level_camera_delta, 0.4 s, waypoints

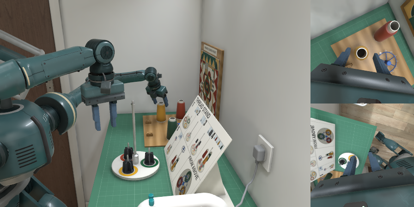R -148 300 673, 0 100 0, -86 0 -51, 36. L 26 485 1373, 25 89 37, 81 1 -59, 68. Base. Camera 605, 0 33 94, 100 1 0

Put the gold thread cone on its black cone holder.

R500500500 L507523508500500500476
